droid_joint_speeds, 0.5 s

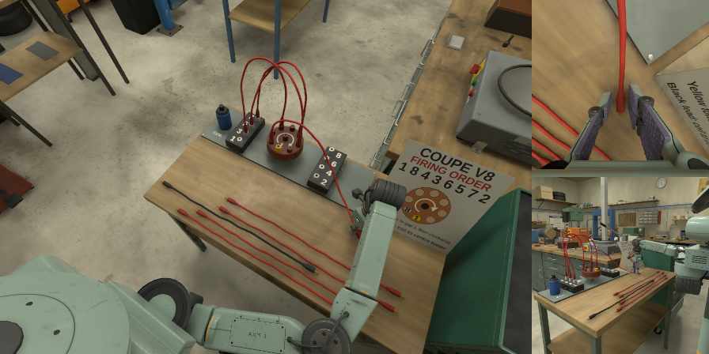R joints 74 102 -84 80 -80 99 -45, 714 -313 28, -1 -1 -100, 80 -60 0, 27. Torso joints 519. Base. Camera 320 -214 851, 42 27 -86, 53 -85 -1

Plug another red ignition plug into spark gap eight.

[0.00, 0.00, 0.00, 0.00, 0.00, 0.00, 0.00, 1.00, 0.000, 0.000, 0.000, 0.000]
